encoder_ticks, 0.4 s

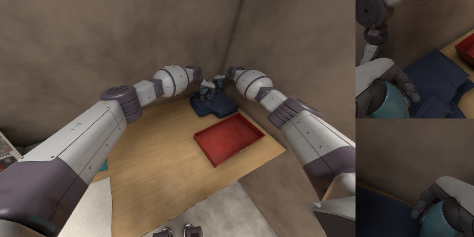R joints 77 36 -58 45 69 -43 -7, 957 -425 64, 4 2 -100, 99 15 4, 36, tips 22 30 153, 30 87 154, 5 86 154. L joints 89 -3 -86 47 90 -46 -26, 814 -295 109, 1 -4 -100, -35 94 -4, 30, tips 21 -32 153, 30 -83 155, 6 -83 154. Torso joints 526. Base. Camera 157 -9 696, 64 -7 -77, -12 -99 0
2921,2454,1387,2556,2836,1553,1966,36,22,30,153,30,87,154,5,86,154,3056,2009,1073,2585,3074,1529,1751,30,21,-32,153,30,-83,155,6,-83,154,526,0,0,2048

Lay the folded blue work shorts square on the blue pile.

2921,2454,1387,2554,2837,1554,1964,36,22,30,153,30,87,154,5,87,155,3061,2073,1051,2696,3026,1542,1853,30,21,-32,153,30,-83,155,6,-83,154,526,0,0,2048
